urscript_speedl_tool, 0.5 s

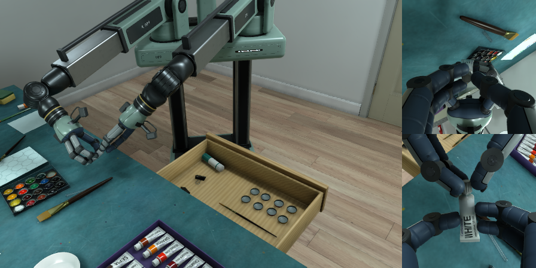R -323 555 735, 65 66 -37, -11 -39 -91, 16, tips 0 -18 129, 12 14 131, -12 16 130. L -292 520 745, -74 65 -20, -16 -45 -88, 3, tips 0 11 145, 12 -8 146, -12 -10 146. Camera 734, -3 55 83, 100 5 0

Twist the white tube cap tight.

speedl(in_tool([0.000, 0.000, 0.000, 0.00, 0.00, 0.00]), a=5) # right
rq_move(253) # right
set_thumb([0.000, 0.000, 0.000]) # right
set_index([0.000, 0.000, 0.000]) # right
set_middle([0.000, 0.000, 0.000]) # right
speedl(in_tool([-0.005, -0.002, 0.000, 0.00, 0.00, 1.61]), a=5) # left
rq_move(255) # left
set_thumb([0.000, 0.002, 0.001]) # left
set_index([0.000, 0.002, 0.000]) # left
set_middle([0.000, 0.000, 0.000]) # left
